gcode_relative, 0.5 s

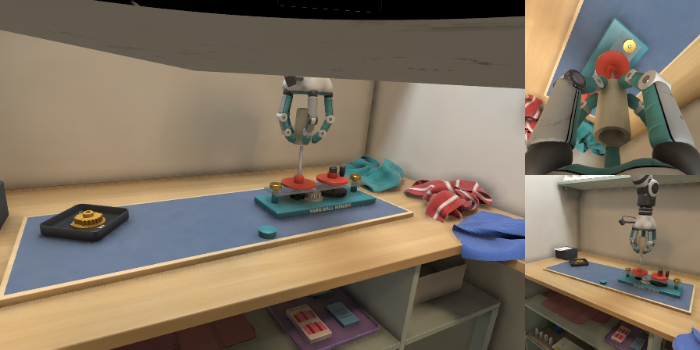R 684 36 178, 0 0 -100, 100 9 0, 35, tips 0 -25 147, 25 -8 146, 15 21 146, -15 21 146, -24 -8 147. Camera -28 181 289, 96 -8 -27, -7 -100 5

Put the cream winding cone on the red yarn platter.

G91 G1 X0.3 Y-1.3 Z-37.5 A0.0 B0.0 C0.0 S19.8
